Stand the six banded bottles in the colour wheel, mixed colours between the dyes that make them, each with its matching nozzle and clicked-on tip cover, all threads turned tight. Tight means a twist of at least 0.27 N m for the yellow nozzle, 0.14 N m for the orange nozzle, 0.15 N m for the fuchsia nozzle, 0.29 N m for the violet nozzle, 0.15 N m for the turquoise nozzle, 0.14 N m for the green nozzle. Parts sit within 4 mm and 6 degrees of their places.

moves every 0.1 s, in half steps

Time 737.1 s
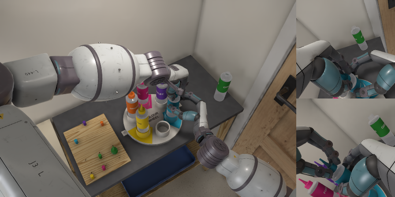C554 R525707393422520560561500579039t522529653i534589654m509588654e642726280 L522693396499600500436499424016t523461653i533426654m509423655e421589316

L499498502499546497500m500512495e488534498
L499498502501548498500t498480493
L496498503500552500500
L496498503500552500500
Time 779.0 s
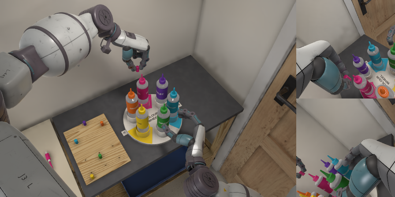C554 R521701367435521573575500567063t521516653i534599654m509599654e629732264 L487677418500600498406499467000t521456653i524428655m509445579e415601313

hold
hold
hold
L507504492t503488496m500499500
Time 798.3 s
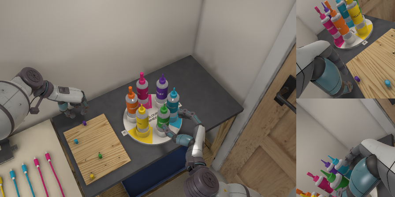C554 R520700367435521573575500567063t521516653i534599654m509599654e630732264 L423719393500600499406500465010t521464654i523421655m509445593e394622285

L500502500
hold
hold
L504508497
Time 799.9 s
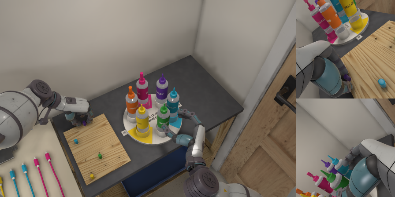C554 R520700367435521573575500567063t521516653i534599654m509599654e630732264 L427732390500600499406500465008t521462653i523421655m509445593e395627286

Lt500494500
Lt500496500i500505500
Lt500497500i500505500
Lt500496500i500503500
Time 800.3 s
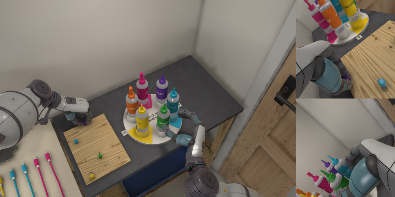C554 R520700367435521573575500567063t521516653i534599654m509599654e630732264 L427732390500600499406500465001t521457653i524426655m509445593e395627286

Lt500498499i500503499
Lt501494498i501506498m500500498
Lt501490496i502511496m500501496
Lt501489496i502511496
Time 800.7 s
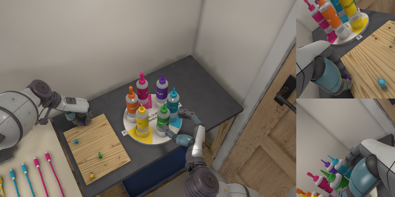C554 R520700367435521573575500567063t521516653i534599654m509599654e630732264 L427732390500600499406500465000t521456653i524428655m509446590e395627286

Lt501489497i502511496m500500496
Lm500500496
Lm500500496
Lt502489497m500500496
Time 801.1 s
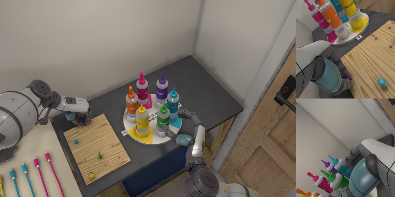C554 R520700367435521573575500567063t521516653i534599654m509599654e630732264 L427732390500600499406500465000t521456653i524428654m509446585e395627286

hold
Lm500500496
hold
L500492500m500499497
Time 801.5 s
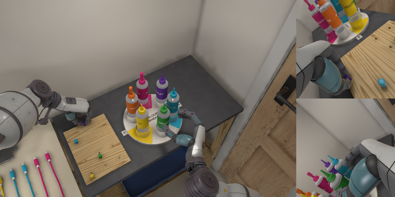C554 R520700367435521573575500567063t521516653i534599654m509599654e630732264 L427732390500600499406500465000t521456653i524428654m509446581e395627286

L500480500
L504452502
L508426502i501510497m500499499e490462485
L519400506e490450485
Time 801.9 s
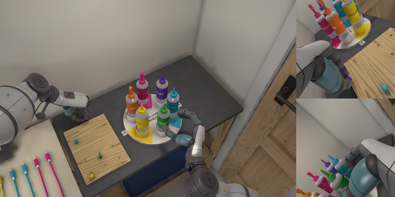C554 R520700367435521573574500567063t521516653i534599654m509599654e630732264 L427721391500600499406500465000t521456653i524428654m509444579e394623284

L534388512500500500500e494448490
L553386520e500450500
L570394527e507452513
L584410530e513458526
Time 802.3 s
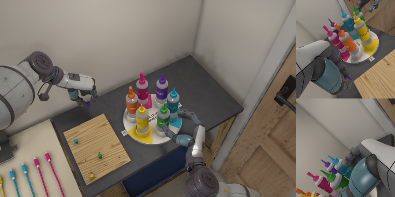C554 R520700367435521573575500567063t521516653i534599654m509599654e630732264 L439699395500600500406500465000t521455653i524428655m509444579e393613284

L594416533e518462533
L600422534e524462540
L602428535e528462545
L604434534e532464550
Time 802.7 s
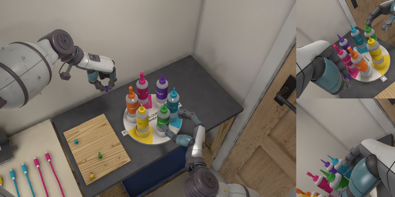C554 R520700367435521573575500567063t521516653i534599654m509599654e629732264 L459684401499600499406499465000t521455653i524428655m509444579e398605291

L606434535e535466549
L609444535e541466554
L612454537e546468557
L616472538e552476563
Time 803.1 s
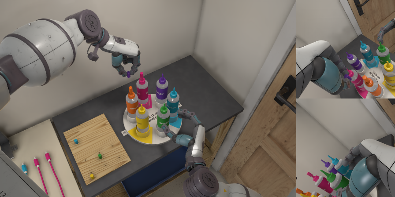C554 R520700367435521573575500567063t521516653i534599654m509599654e629732264 L481673409499600499406499465000t521455653i524428655m509444579e406598302

L619488540e557484566
L613506539e561494568
L602520535e558502561
L574526527e544506545
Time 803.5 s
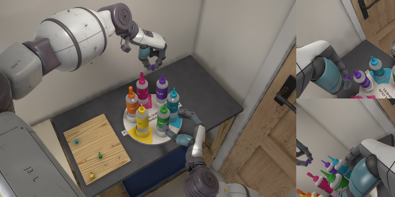C554 R521700367435521573575500567063t521516653i534599654m509599654e629732264 L504674416499600499406499465000t521455653i524428655m509444579e419596316

L548524517e529510530
L523512508e513508514
Le504504505
hold
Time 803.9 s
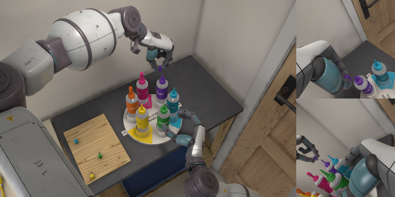C554 R520700367435521573575500567063t521516653i534599654m509599654e630732264 L508677418500600499406499465000t521455653i524428655m509444579e423597320

hold
hold
hold
L500500500
L507502495
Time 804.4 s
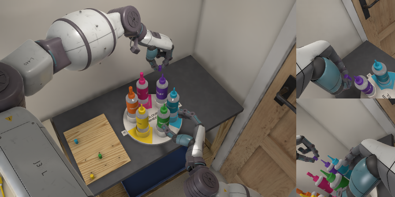C554 R520700367435521573575500567063t521516653i534599654m509599654e630732264 L508677418500600500406500465000t521455653i524428655m509444579e423597320

L513506489t503490497
L514510487
L510514490
L506516494
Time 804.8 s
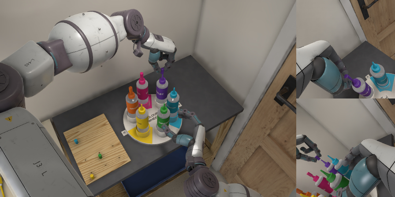C554 R521700367435521573575500567063t521516653i534599654m509599654e630732264 L511679416500600500406500465000t522455653i524428655m509444579e423597320

L503518499
L500518500
L500518500t501492498i501508498e503504504
L500510500t500497499i500503499
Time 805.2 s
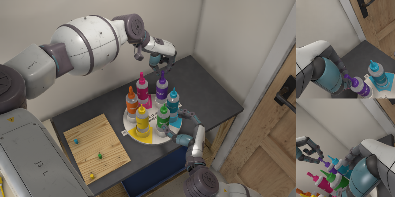C554 R520700367435521573575500567063t521516653i534599654m509599654e630732264 L511682415500600499406500465000t522455653i524427655m509444579e423599320

Lt500501500i500499500
hold
Lt500501500
Li500499500
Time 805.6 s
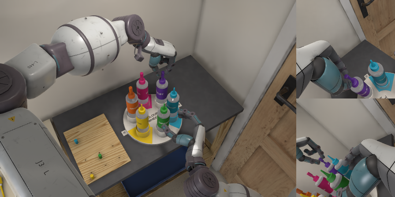C554 R520700367435521573575500567063t521516653i534599654m509599654e630732264 L511682415500600500406500465002t522457653i524426655m509444579e423599321

Lt500503500i499497500
Lt500504500i499496500
Lm500500501
Li500499500m500502505
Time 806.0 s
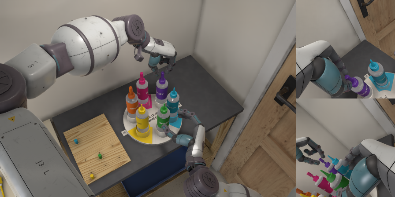C554 R520700367435521573575500567063t521516653i534599654m509599654e630732264 L511683415500600500406500465007t521461653i523422655m509444579e423599321

Lt500501500m500504507
Lm500500506
L500498500m500500504
L500488500m500500503
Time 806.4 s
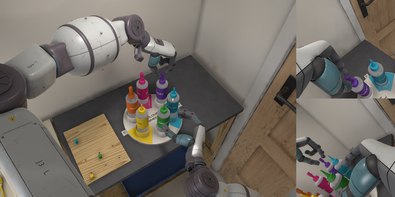C554 R520700367435521573575500567063t521516653i534599654m509599654e630732264 L511683415500600500406500465007t521462653i524422655m509446586e423599321

L500478500t500499500i500502500m500500507
L503472499t500496500i501505500
L504474497i501505500
L504482497t500496500i501505500
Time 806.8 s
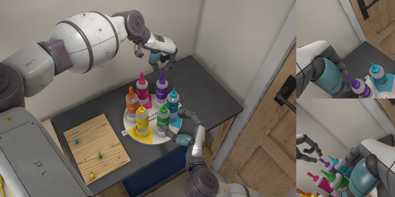C554 R520700367435521573575500567063t521516653i534599654m509599654e630732264 L511678415500600500406500465002t522459653i524426655m509446593e423597320

Lt500496500i500505500
Li500505500
Lt500496500i501506500
Lt500496500i501505500
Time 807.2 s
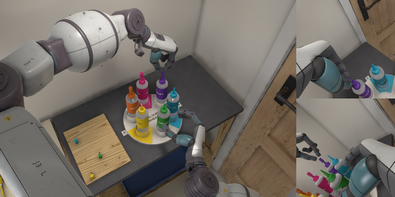C554 R520700367435521573575500567063t521516653i534599654m509599654e630732264 L511677415500600500406500465000t522455653i525432655m509446593e422596320

Lt500496500
Lt500496500
L500504500t500498500
L498510499t500496499i501506498m500500499
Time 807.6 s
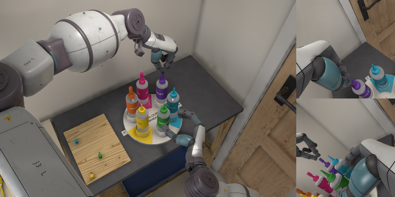C554 R520700367435521573575500567063t521516653i534599654m509599654e630732264 L511677415500600500406500465000t522452653i525434656m509446593e422596320

L498516499i501505499m500500496e500502500
L498518499m500501496e503504504
L500520500i500504499m500500496e503506504
L498524499t500494498i500505498m500500497
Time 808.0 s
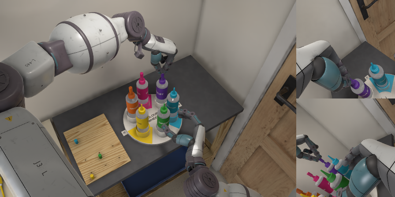C554 R520700367435521573575500567063t521516653i534599654m509599654e630732264 L511679415500600500406500465000t522452654i526436655m509446589e423597320

L496530500t501490497i501507497
L495534502t502484495i503514495m500500496
L495536502m500500496
Li502514495m500500496
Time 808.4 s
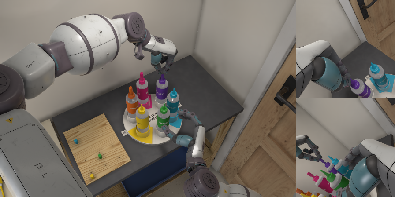C554 R521700366435520573575500567063t521516653i534599654m509599654e630732264 L511680415500600500406501465000t522451653i527436655m509446585e423598320

Lm500500496
hold
Lm500499497
L496534500
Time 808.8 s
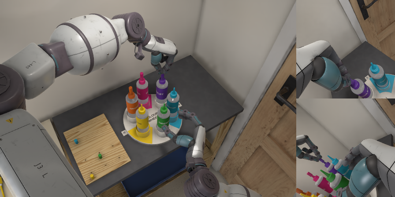C554 R521700366435521573575500567063t521516653i534599654m509599654e630732264 L512680415500600500406501465000t521451653i526437655m509445580e423598320

L496524500
L496512500t501486496i501512496m500499499
L495496502t501492497i500506498m500500502
L493482501t501504499i499494500m500500507e497486494
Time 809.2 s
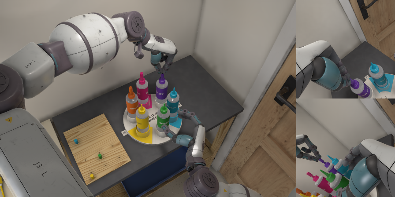C554 R520700367435521573575500567063t521516653i534599654m509599654e630732264 L511679415500600499406500465000t521451653i525436655m509445580e422598320

L480474496500502500500t501512500i498486500m500501513e491484488
L464470487500504500500i498485500m500501510e479488477
L434476480500506500500m500500506e463500464
L408478472500506500500e450504450
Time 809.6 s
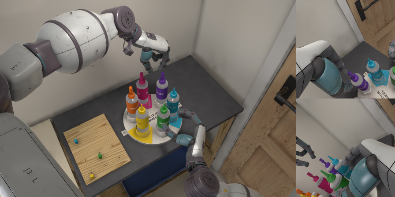C554 R521700367435520573574500567063t521516653i534599654m509599654e630732264 L501673412500600500405500468009t522462653i523421655m509446592e418596315

L389484469i500499500e442506439
L383494463498504499500t500501500e443512437
L382510461498506499500e446518436
L388526459500506500500e450526438
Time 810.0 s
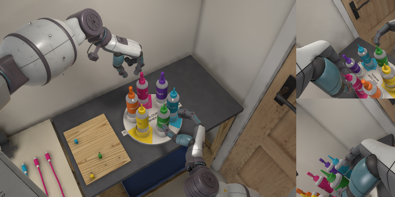C554 R520700367435521573574500567063t521516653i534599654m509599654e630732264 L478673405501600500404501471010t522463653i523421655m509445592e406598302

L393546457499506502500e455532441
L397558455e461534447
L401564455497504501500e466530449
L406568451497506501500
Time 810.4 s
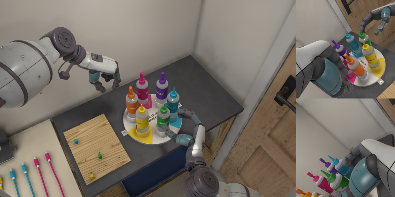C554 R520700367435521573574500567063t521516653i534599654m509599654e630732264 L457684396500600500403500474010t522463653i523421655m509445592e398604290

L412572449500508500500
L415572447500508500500e474532452
L418578446499506502500
L420578447499506502500
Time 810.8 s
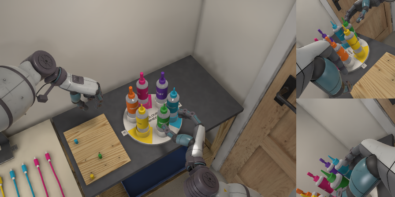C554 R520700367435521573574500567063t521516653i534599654m509599654e630732264 L440699385500600500402500479010t522463653i523421655m509445592e392611280

L420580447
L417576448e483528456
L423568453500502500500e487520465
L435558460
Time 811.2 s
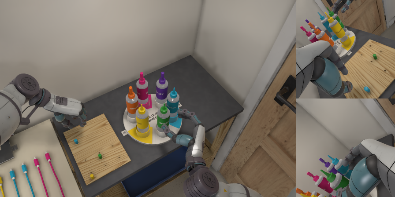C554 R520700367435521573574500567063t521516653i534599654m509599654e630732264 L424714375501600500402501482010t522463653i523421655m509445592e389618272

L455540473
L473526483499500502500
L488512493
hold
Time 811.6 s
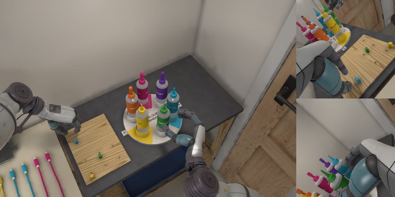C554 R520700367435521573575500567063t521516653i534599654m509599654e630732264 L419719372500600500402500482010t522463653i523421655m509445592e388620269

hold
hold
L503508495
L507520492
L509534487
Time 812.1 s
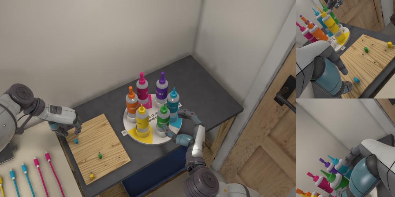C554 R520700367435521573575500567063t521516653i534599654m509599654e630732264 L419720371500600499402500482010t522463653i523421655m509445592e388621269

L511542488
L508544489e502510508
L506540494
L501532498
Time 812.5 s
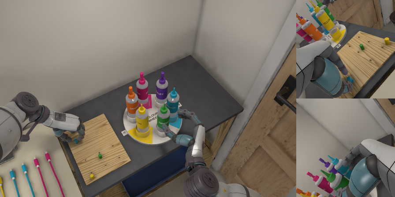C554 R520700367435521573575500567063t521516653i534599654m509599654e629732264 L421729369500600499402500482010t522463653i523421655m509445592e388623270

L500526500
L500514500
hold
hold
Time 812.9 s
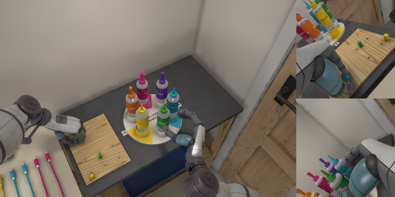C554 R520700367435521573575500567063t521516653i534599654m509599654e629732264 L421732369500600499402500482010t522463653i523421655m509445592e388625271

Lt500498500i500502500
Lt500495500i501505500
Li501505500
Lt500495500i501506500
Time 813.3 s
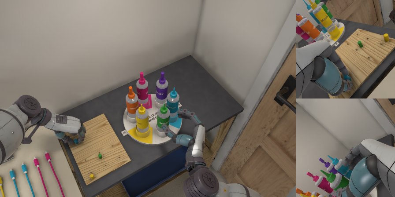C554 R520700367435521573575500567063t521516653i534599654m509599654e630732264 L421732369500600499402500482003t522459653i524425655m509445592e388625270

Lt499496500i500505500
Lt499496500i500506500
Lt500497499i500504499
Lt501493497i501508497m500500497
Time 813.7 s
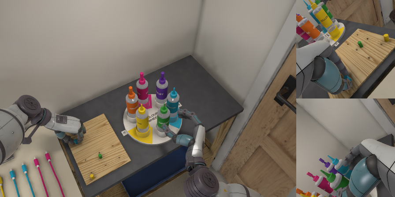C554 R520700367435521573575500567063t521516653i534599654m509599654e630732264 L421732369500600500402500482001t521458654i524428656m509445592e388625270

Lt502489496i502511495m500501496
hold
Lt502488497i502511497m500500496
Li502511497m500500496
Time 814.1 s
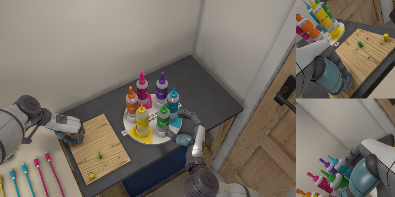C554 R520700367435521573575500567063t521516653i534599654m509599654e630732264 L421732369500600499402500482000t522456653i524428655m509446587e388625270

Lt501488497m500500496
Lt501489497m500500496
L500494500
L500482500m500500496
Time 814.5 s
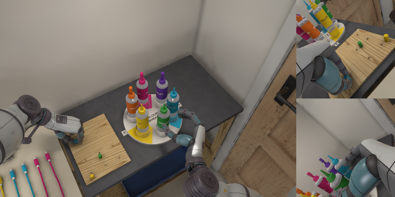C554 R520700367435521573575500567063t521516653i534599654m509599654e630732264 L421731369500600499402500482000t521456653i525428655m509446583e388625270

L504472502
L511468504t502489497m500499497
L527462508
L551450515e501476510
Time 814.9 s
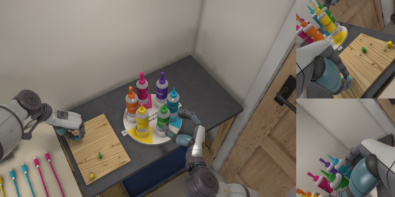C554 R520700367435521573575500567063t521516653i534599654m509599654e630732264 L425724370500600500402500482000t522456653i525428655m509445579e388622269

L574436523e504470514
L590426527e507468524
L597422531e510468528
L602422531e513468535
